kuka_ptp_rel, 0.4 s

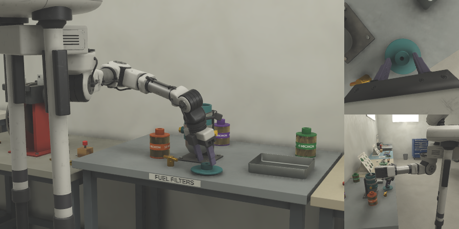R joints -42 92 102 127 -65 -78 -87, 668 -130 47, 33 0 -95, -3 -100 -1, 58. Torso joints 605. Base. Camera -427 -1352 466, 60 78 -16, 79 -61 0

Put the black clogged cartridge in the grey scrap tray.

PTP_REL {A1 -1.68, A2 6.29, A3 -10.64, A4 0.59, A5 -11.67, A6 -3.90, A7 2.73}
GRIP(51.2)
